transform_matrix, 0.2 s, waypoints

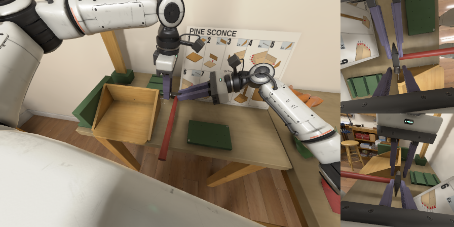R 481 101 92, -15 88 -45, 99 17 0, 21. L 473 158 95, 0 4 -100, -99 -17 0, 34. Base. Head 20 52. Camera 141 25 414, 58 21 -79, 34 -94 0
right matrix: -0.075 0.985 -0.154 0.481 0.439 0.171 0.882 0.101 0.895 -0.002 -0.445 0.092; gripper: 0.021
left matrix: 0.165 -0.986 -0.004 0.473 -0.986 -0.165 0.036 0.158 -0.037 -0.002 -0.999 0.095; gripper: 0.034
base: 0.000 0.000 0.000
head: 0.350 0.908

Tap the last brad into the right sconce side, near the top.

right matrix: -0.068 0.985 -0.160 0.479 0.430 0.173 0.886 0.106 0.900 -0.009 -0.435 0.094; gripper: 0.000
left matrix: 0.165 -0.986 -0.002 0.474 -0.986 -0.165 0.034 0.151 -0.034 -0.004 -0.999 0.092
head: 0.348 0.908
